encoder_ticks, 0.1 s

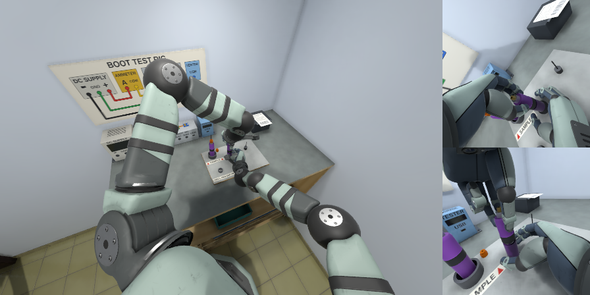R joints 83 -22 59 60 8 35 9, 513 319 42, 10 86 -50, 99 -12 0, 40, tips 13 13 105, 20 65 105, 5 65 105, -8 34 56. L joints 132 28 31 109 65 8 31, 513 322 104, 1 0 -100, -60 -80 0, 17, tips 13 -24 104, 20 -54 105, 5 -53 105, -9 -36 47. Torso joints 679. Base. Head 39 47. Camera 117 52 612, 52 42 -74, 63 -78 0
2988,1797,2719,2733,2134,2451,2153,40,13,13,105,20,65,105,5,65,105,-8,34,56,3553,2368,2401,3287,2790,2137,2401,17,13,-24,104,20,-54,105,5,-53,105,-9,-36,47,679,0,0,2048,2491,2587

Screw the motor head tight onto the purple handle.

2991,1805,2721,2748,2133,2455,2157,30,13,18,105,20,61,105,5,60,105,-8,33,55,3553,2368,2401,3287,2790,2137,2401,3,15,-36,101,19,-47,103,5,-48,103,-9,-36,47,679,0,0,2048,2490,2587
